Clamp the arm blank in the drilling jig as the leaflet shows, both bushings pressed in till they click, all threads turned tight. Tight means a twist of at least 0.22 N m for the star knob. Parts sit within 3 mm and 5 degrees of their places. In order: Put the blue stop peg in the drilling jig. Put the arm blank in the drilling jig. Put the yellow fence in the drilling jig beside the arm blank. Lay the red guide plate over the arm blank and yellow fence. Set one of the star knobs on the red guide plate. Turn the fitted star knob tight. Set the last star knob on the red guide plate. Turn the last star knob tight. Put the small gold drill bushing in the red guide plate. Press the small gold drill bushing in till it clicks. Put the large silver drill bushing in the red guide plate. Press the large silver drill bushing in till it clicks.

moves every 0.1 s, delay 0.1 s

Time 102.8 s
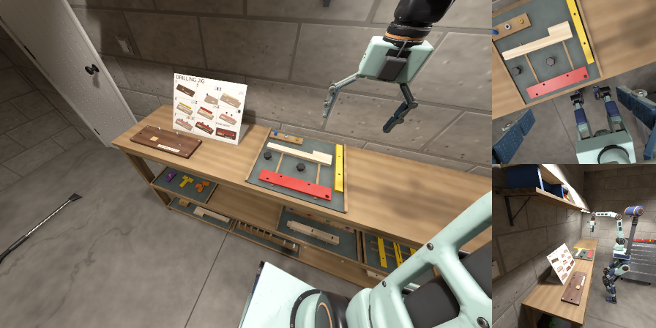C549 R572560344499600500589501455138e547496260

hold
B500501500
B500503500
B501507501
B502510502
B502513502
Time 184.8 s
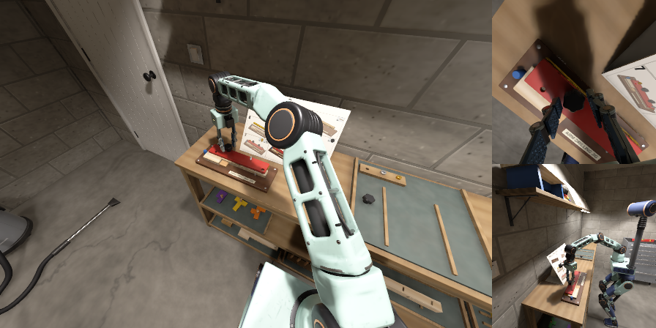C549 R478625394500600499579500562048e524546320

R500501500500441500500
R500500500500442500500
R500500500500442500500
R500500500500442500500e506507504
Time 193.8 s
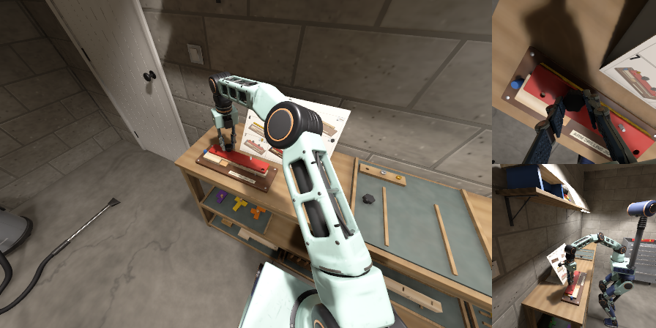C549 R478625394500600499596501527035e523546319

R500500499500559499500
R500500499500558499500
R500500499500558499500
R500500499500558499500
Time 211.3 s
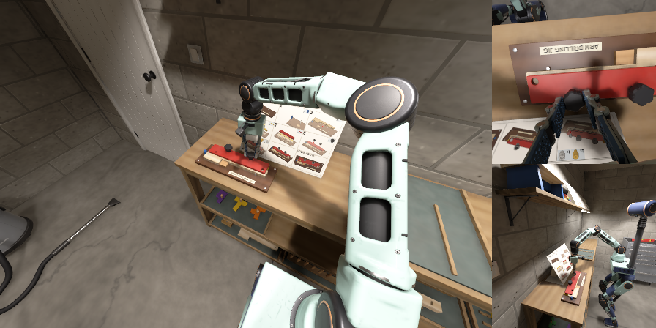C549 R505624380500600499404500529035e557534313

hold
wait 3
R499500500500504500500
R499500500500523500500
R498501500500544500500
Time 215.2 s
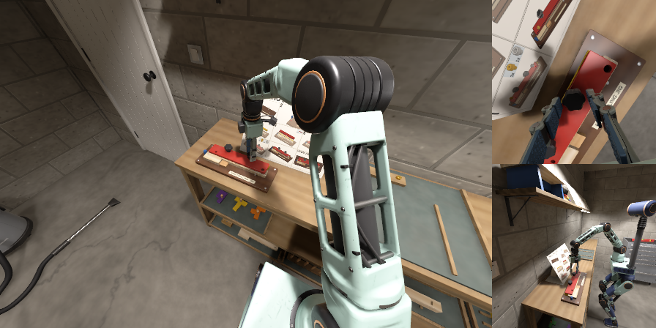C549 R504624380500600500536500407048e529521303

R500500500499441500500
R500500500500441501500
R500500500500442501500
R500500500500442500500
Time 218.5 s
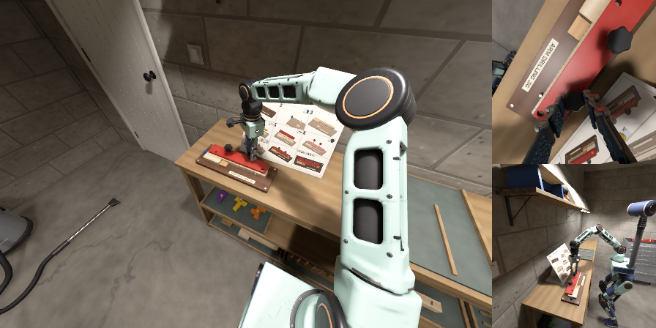C549 R505625380500600499471501596035e551529311

R498500500501559500500e488493495
R498500500501559500500
R498500500501559500500
R498500500501557499500
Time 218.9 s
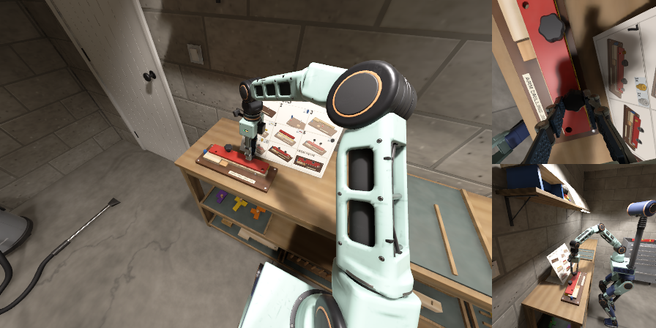C549 R505624380500600499556501583035e545526308

R498500500501558499500
R498500500501557499500
R498500500501557499500
R498500500500558499500
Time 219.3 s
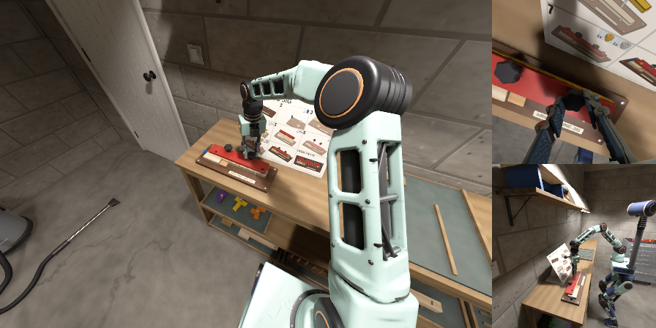C549 R504625380499600499600501509035e539523306

R498500500500559499500
R498500500500558499500
R498500500500557499500e487497497
R499500500500557498500
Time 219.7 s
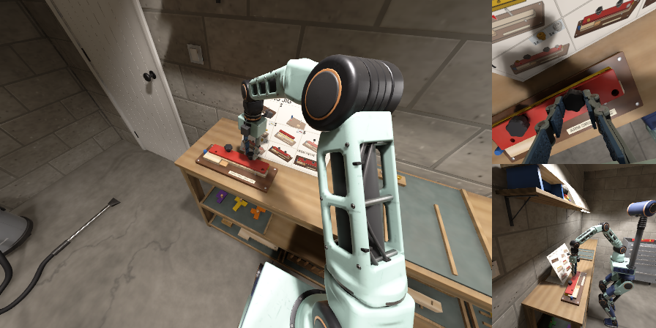C549 R504625380498600499570501428035e533522304

R499500500499558499500
R499500500499559499500
R499500500499557499500
R499500500499554499513
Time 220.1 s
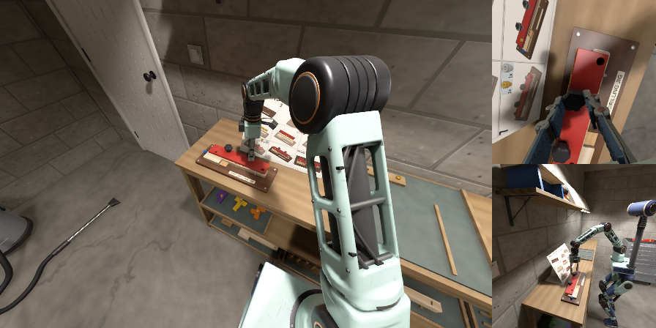C549 R504625381499600500489500401035e527521302

R499500499499534499500
R500500500
R501500500500502500500
R500500500500496500500
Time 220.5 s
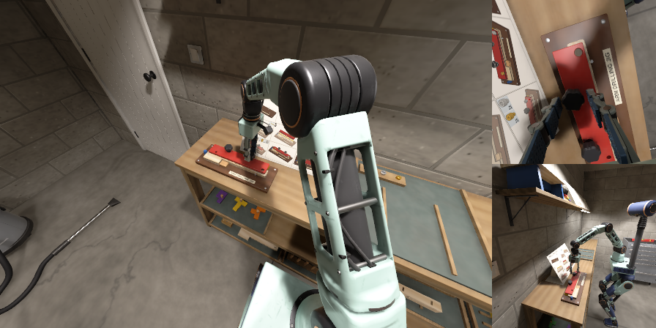C549 R504625381500600500450499413049e523521302

R500500499500475500500
R500501500500453500500
R501500500500443500500
R500500500499441500500
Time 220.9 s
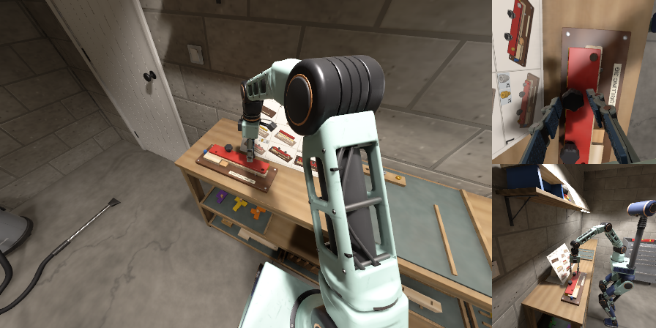C549 R504625380500600500496500400048e526521302

R500500500499443500500e517503506
R500500500500442501500
R501500500500441501500
R500500500500441500500
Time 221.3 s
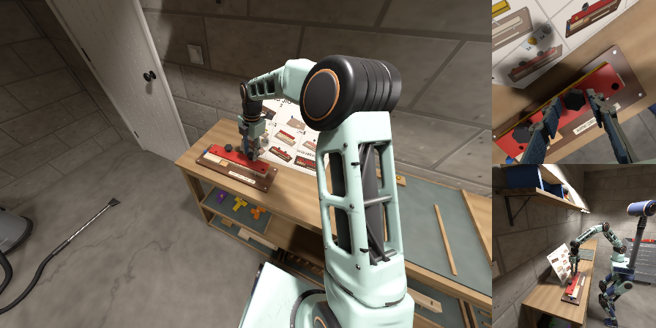C549 R504625380499600500575500434048e533522304

R500500501499442500500
R500500500499442500500
R500500500500443501500
R500500500500442501500
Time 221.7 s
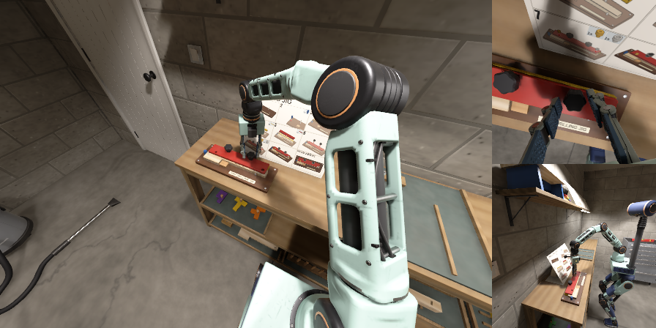C549 R504625380500600499598500517049e538523306

R500500500500442500500
R500500500500441500500
R500501500500443500500e516509506
R500501500499443500500
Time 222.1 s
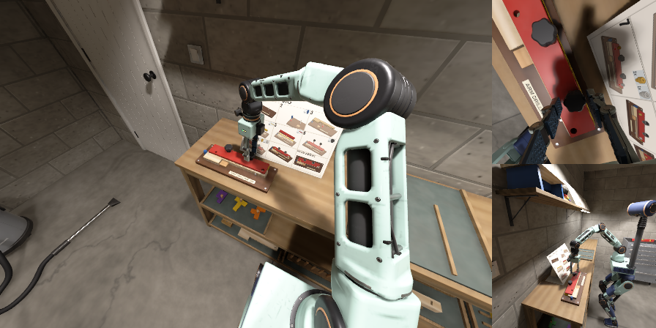C549 R504625380500600500548501588048e544525308

R500500500499442500500
R500500500500442500500
R500500500500442500500
R500500501500443500500
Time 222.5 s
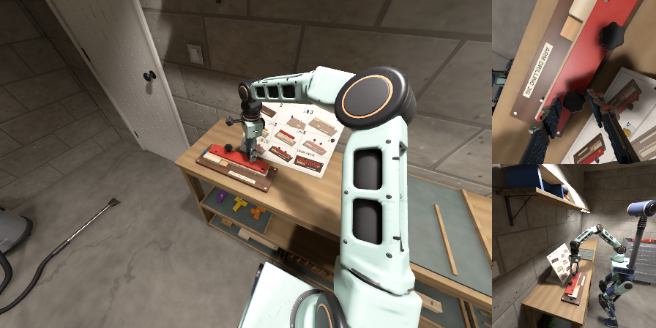C549 R504625380500600499462501593048e550529310

R500500500500442501500
R500500500499441501500e515512506
R500500500500442500500
R500501500500446500478
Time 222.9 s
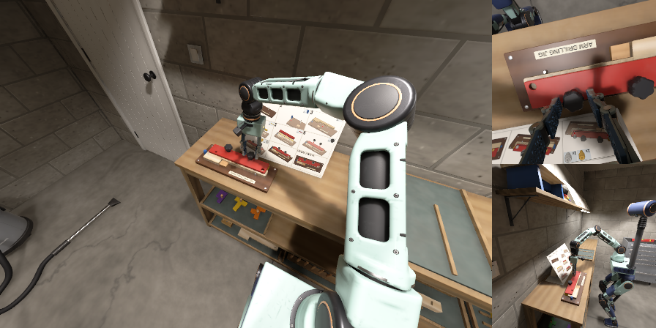C549 R504625380500600499404500529048e556533313

R500500500500467500500
R500500501500489500500
hold
hold
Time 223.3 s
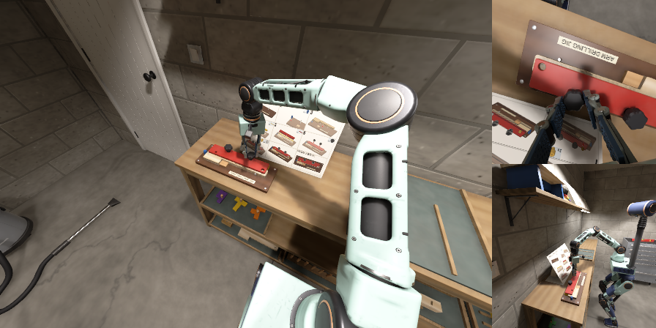C549 R504625380500600499401500489035e559536314

hold
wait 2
R499500500500525500500
R499500500500550500500e492492496
R498500500500559500500
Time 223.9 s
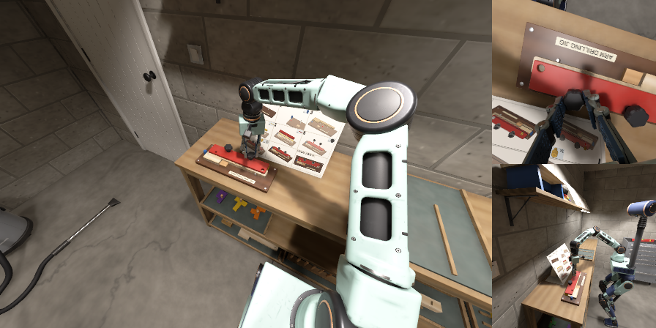C549 R504625380500600499400500503035e558535314

R498500500500559500500
R498500500501559500500
R498500500501559500500
R498500500500558500500
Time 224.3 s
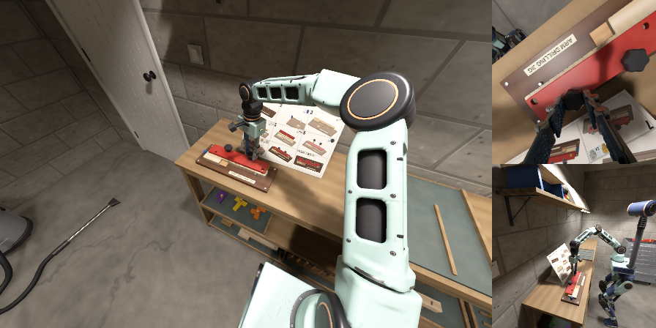C549 R505625380500600499440500580035e553531311

R498500500500558500500e488493496
R498500500500558499500
R498500500500559499500
R498500500501559500500
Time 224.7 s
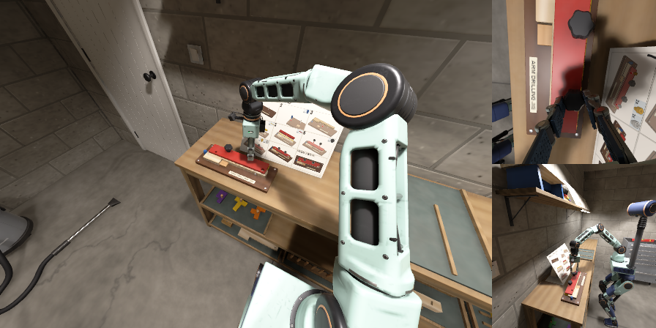C549 R505625380500600499523501597035e547527309

R498500500501559500500
R498500500500558500500
R498500500500559499500
R498500500501559499500
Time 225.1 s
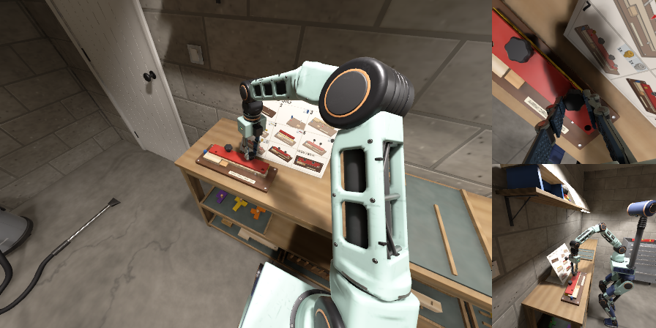C549 R505625380499600499590501543035e541524307

R498500500501558499500
R498500500501558499500e488497496
R499500500500559499500
R499500500500559499500
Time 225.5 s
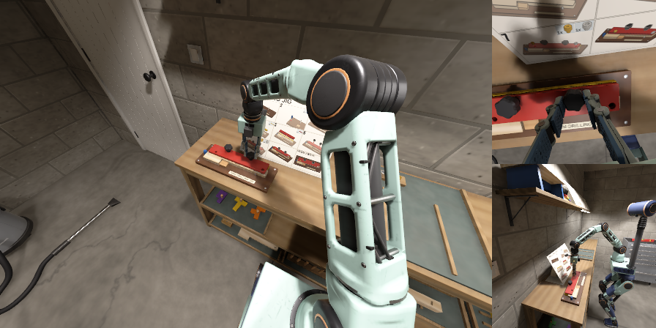C549 R504625380499600499590500456035e535522305

R499500500500558499500
R499500500500558499500
R499501500500558499500
R499501500499558499500
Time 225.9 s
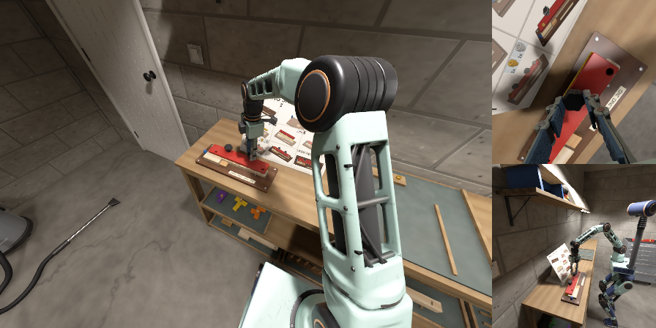C549 R504625380499600500522500402035e529521303

R499501500499554499513
R499500499499533499500
R500500499499512499500
R501500500500502500500
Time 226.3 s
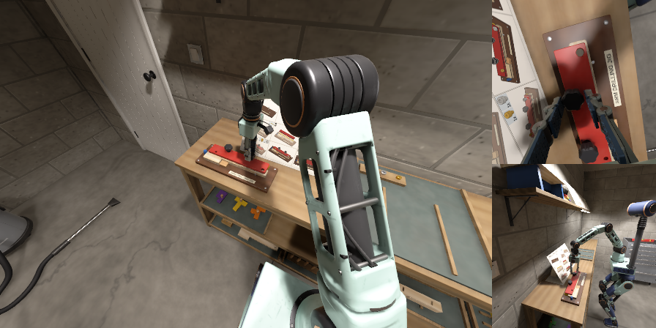C549 R504625380499600499452499412046e524521302

R501501500500496500500
R500500500500475500500
R500500500500453500500
R501500500500443500500
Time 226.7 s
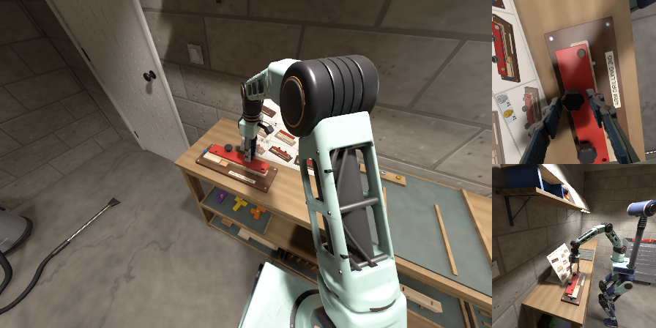C549 R504625380500600499464499407048e524521302

R500500500500442501500
R500500500499441501500
R500500500499442500500e517503506
R500500500500443500500
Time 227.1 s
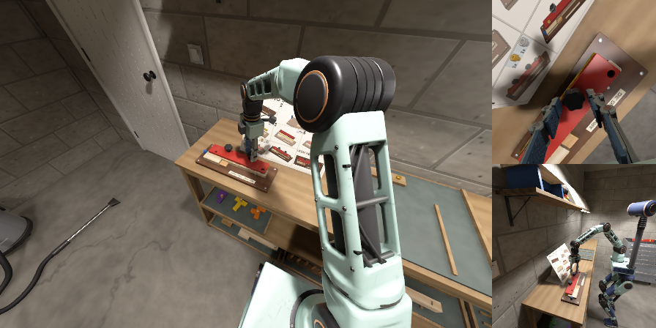C549 R504625380499600499550500413048e530521304

R500500501500443501500
R500500500500442501500
R500500500500442500500
R500500500500443500500
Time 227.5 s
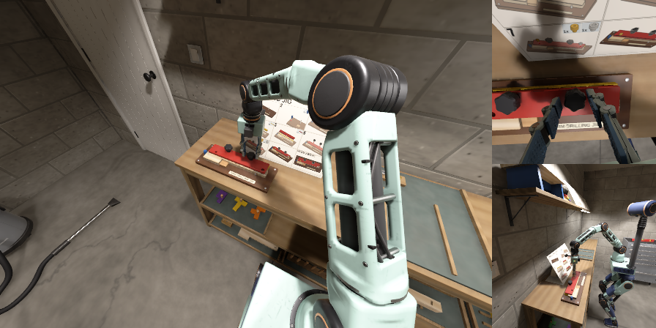C549 R504625380499600499599500484048e537523305

R500500501499442500500
R500500500499441500500
R500501500500442500500
R500501500500441500500
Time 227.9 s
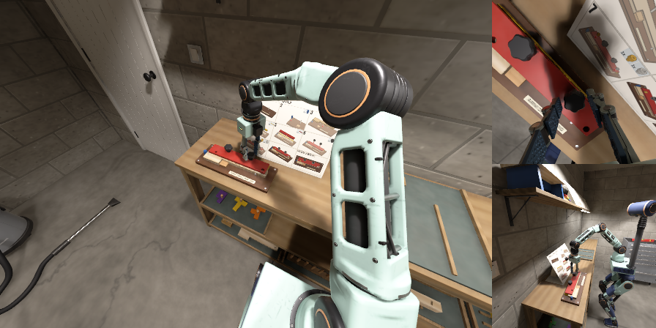C549 R504625380500600499575501566048e542525308

R500500500500442500500e517509506
R500500500499443501500
R501500500499441501500
R500500500500441500500
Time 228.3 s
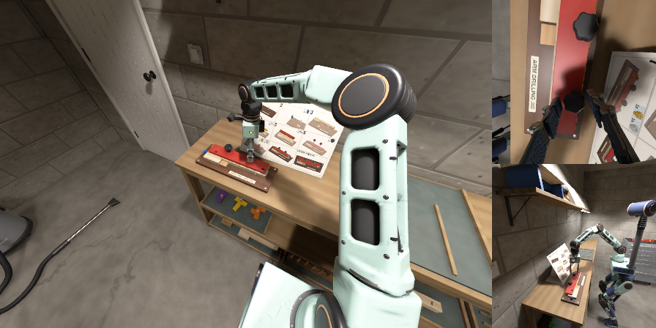C549 R504625380500600499496501600048e549528310

R499500500500442500500
R500500500500443500500
R500500501500442500500
R500500500500441500500
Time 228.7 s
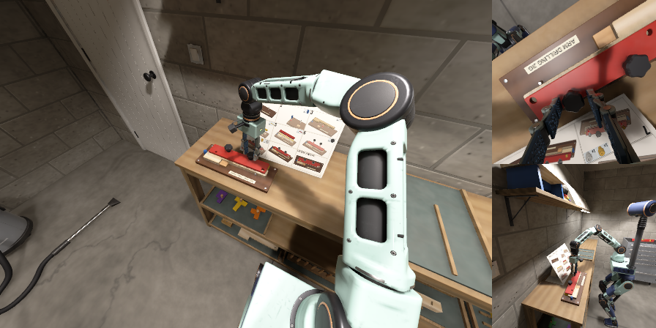C549 R504625380500600500420500560048e554532312

R499500500499445500478e513513506
R500501500499466500500
hold
R500500500500499500500
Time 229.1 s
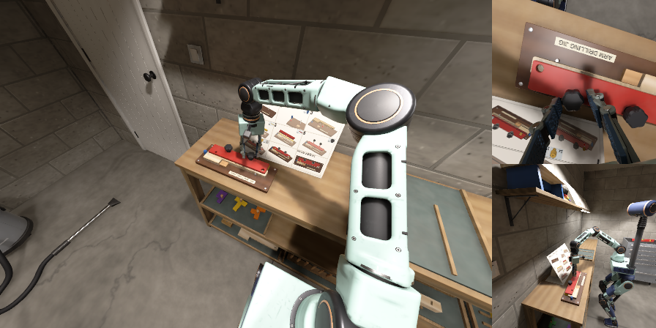C549 R504625380500600499400500490048e559537314

hold
hold
hold
hold
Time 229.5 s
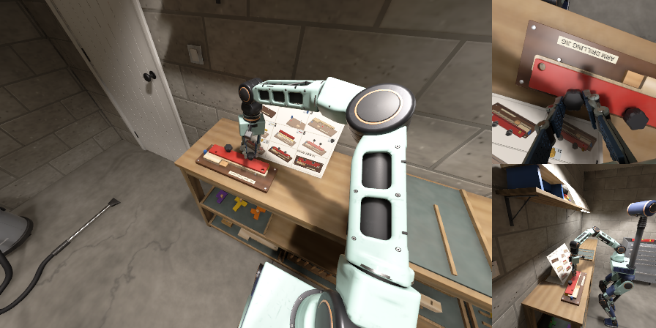C549 R504625380500600499401500489035e559537314

hold
hold
R499500499500524501500
R499500499501549500500
R498500499501557500500
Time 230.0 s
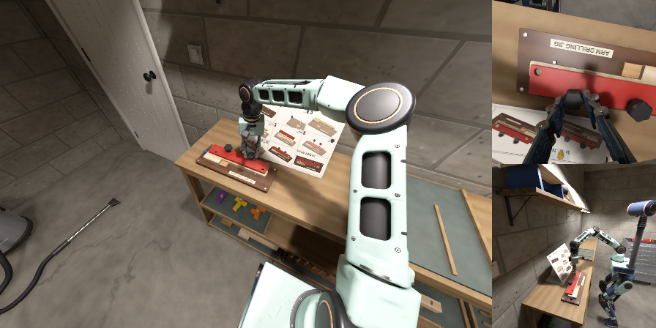C549 R505625380500600499401500514034e558536314

R498500499501559500500
R498500499500559500500
R498500500500559500500
R498500500501558500500e488492495
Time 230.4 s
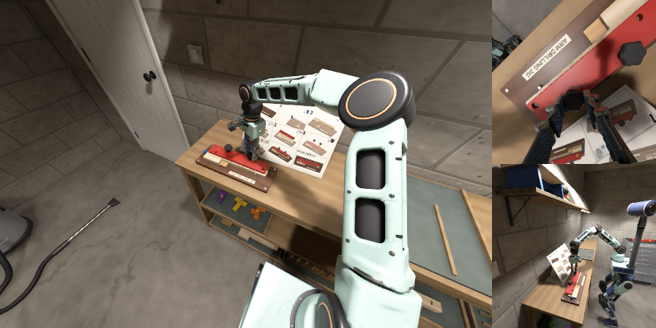C549 R505625380500600499448501586034e553531312

R498500500501559500500
R497500500501558500500
R497500500501559500500
R497500500501560500500
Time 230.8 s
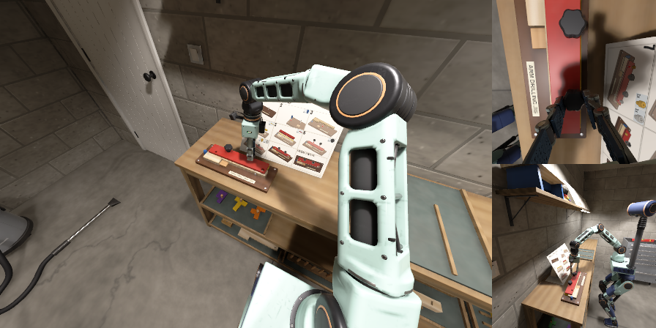C549 R505625380500600499534501594034e547527309

R497500500501558499500
R498500501500558499500
R498500501501559499500
R498500501501558499500
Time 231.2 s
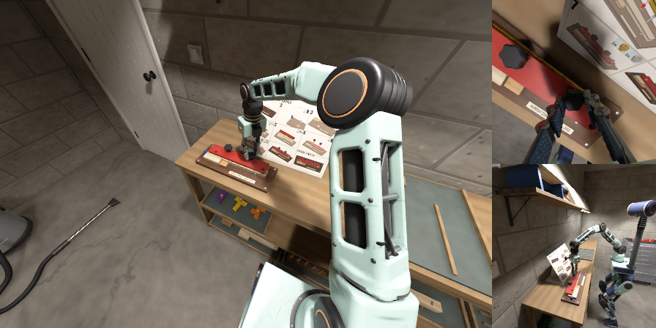C549 R505625380499600498595501532034e541524307

R498500501501558499500e488496496
R498500501501559499500
R499500501500559499500
R499500501500559499500
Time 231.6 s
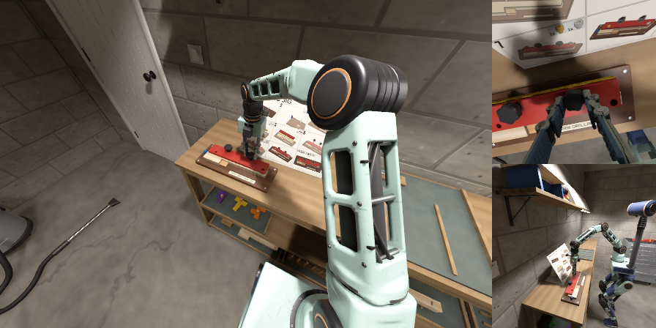C549 R504625380499600499585501448034e536522305

R499500500500559498500
R499500500500558498500
R499500500499559499500
R499500500499559499500
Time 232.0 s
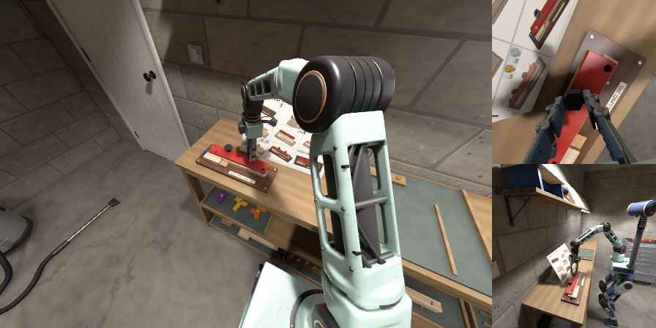C549 R504625380499600500513500401034e529521303

R499500500499554499513
R499500499499533500500
R501500499500511500500
hold
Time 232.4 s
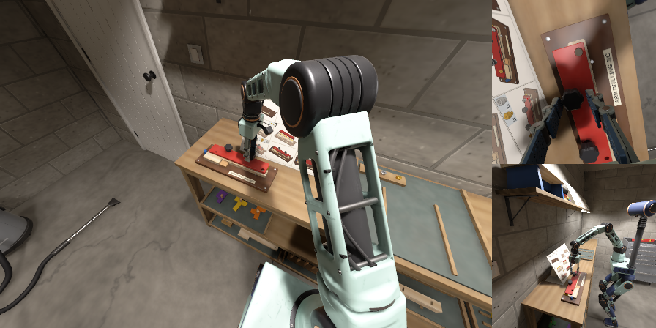C549 R504625380499600499451499413048e524521302

R500500500500496500500
R500500501499475500500
R500500501500453500500
R501500500500444500500
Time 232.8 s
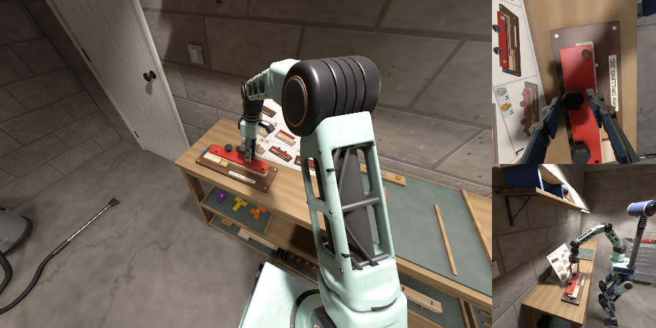C549 R504625381499600499476499403048e525521302

R500500499500442500500
R500501500500442500500e517502506
R500501500500442500500
R501500500499442501500
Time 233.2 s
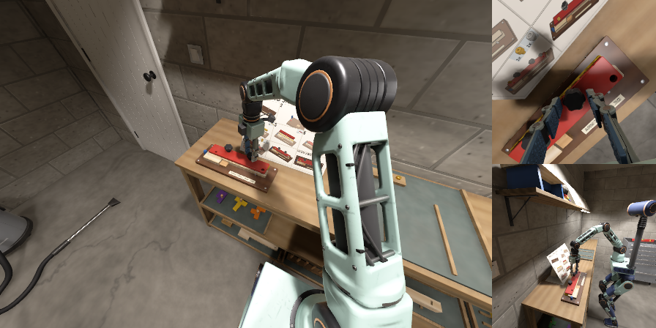C549 R504626380500600500559500420048e531522304

R500499500499442501500
R500500501500442500500
R500500500500443500500
R500500500500442500500
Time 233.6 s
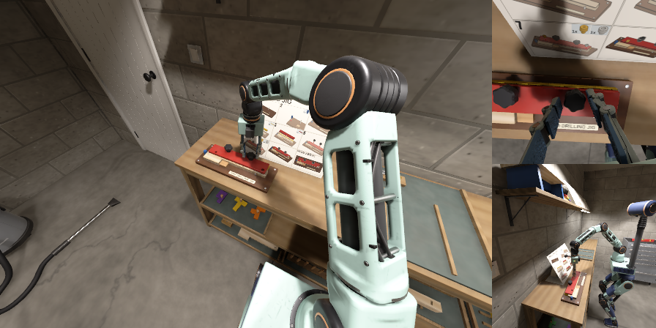C549 R504625380500600499600500495048e537523306

R500500500500441501500
R500500500499442500500
R500500500499442500500
R500501500500441500500e516509506
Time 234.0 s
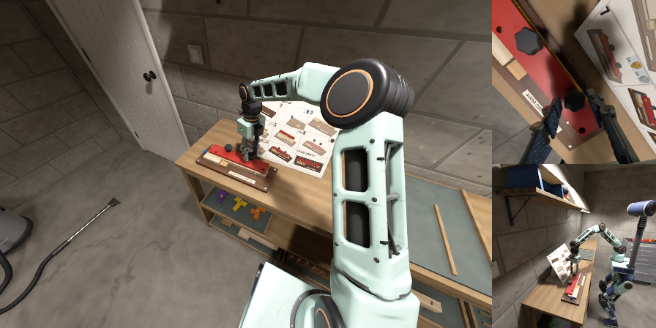C549 R504625380500600499566501575048e543525308

R500500500500442500500
R500500500500442500500
R500500501500443501500
R500501500499441500500
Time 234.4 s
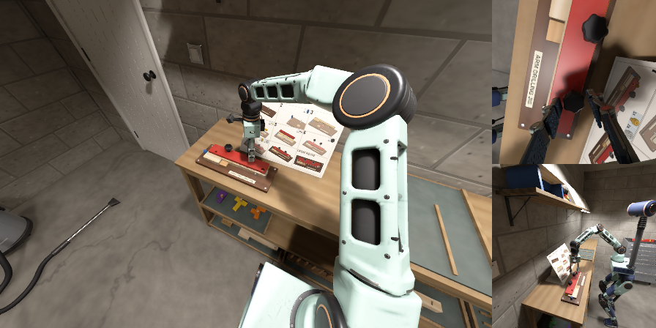C549 R504625380500600500484500599048e549528310

R500500500500442500500
R499500500500442500500
R500500500500442500500e514512507
R500501500499441500500
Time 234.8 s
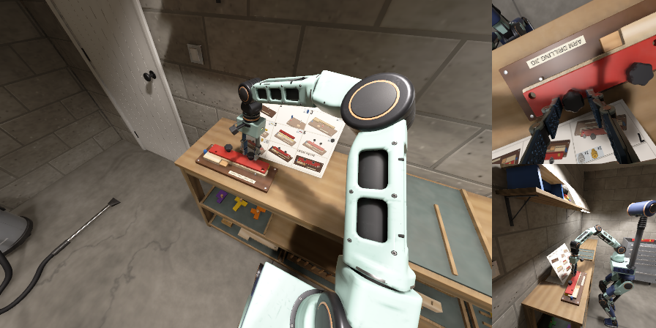C549 R504625380500600500413500549048e554532312

R501500500499446500479
R500500500500467500500
R500500500500489501500
R500500500
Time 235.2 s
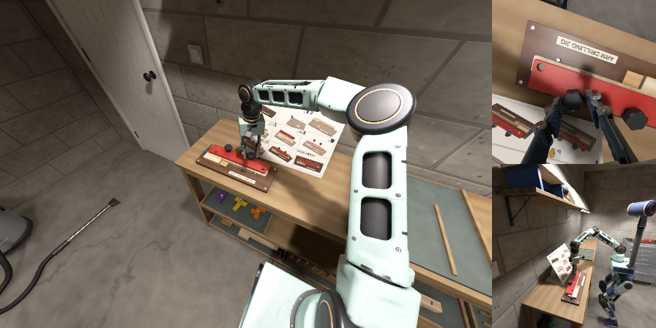C549 R504625380500600500401500488036e559537314

hold
hold
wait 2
R499500500500522500500
R499500500500544500500
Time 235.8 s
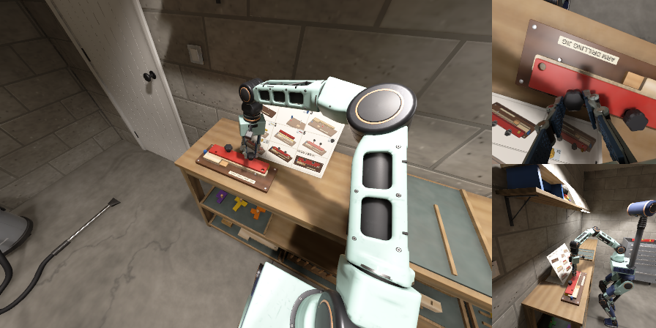C549 R504625380500600499401500488035e559537314

R498500500501551500500
R498500500501550500500
R498500500500551500500e491493496
R498500500500551500500
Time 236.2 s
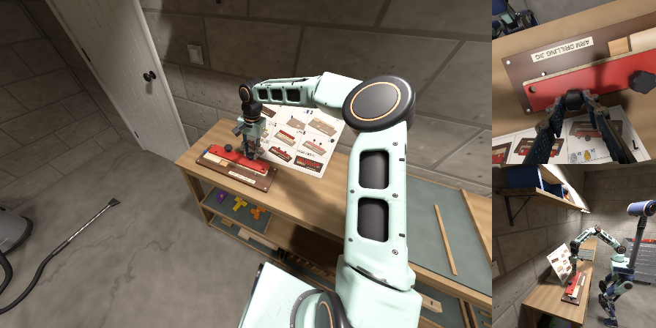C549 R504625380500600499417500556035e555532312

R498500500500552500500
R498500500500552500500
R498500500500551500500
R498500500500552499500
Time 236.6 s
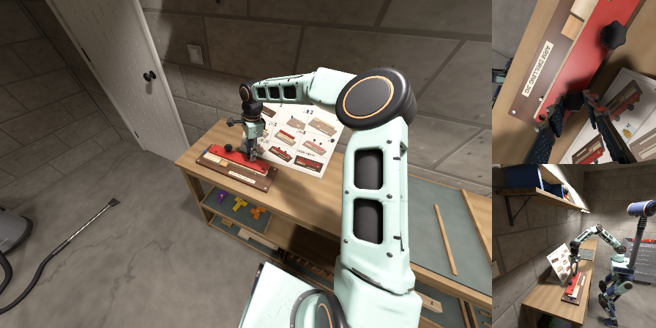C549 R505625380500600499480501598035e550529310

R498500500500551499500
R498500500500551500500
R498500500501552500500e490495496
R498500500501551500500
